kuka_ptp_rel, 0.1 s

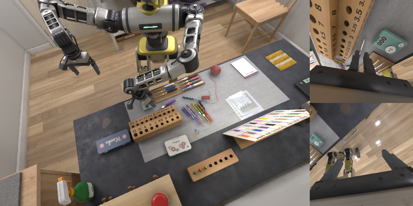R joints -7 112 19 123 -66 88 -143, 323 -336 254, 0 0 -100, 0 -100 0, 110. L joints 89 -4 -106 74 90 -99 25, 419 2 75, -2 43 -90, -80 -55 -24, 13. Torso joints 348. Base. Camera 822 113 835, -47 -12 -87, -6 99 -10

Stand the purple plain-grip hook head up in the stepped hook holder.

R: PTP_REL {A1 0.02, A2 -0.06, A3 -0.04, A4 -0.02, A5 -0.04, A6 0.02, A7 -0.04}
L: PTP_REL {A1 -0.65, A2 -0.36, A3 -0.39, A4 -0.89, A5 -0.30, A6 0.04, A7 -0.67}
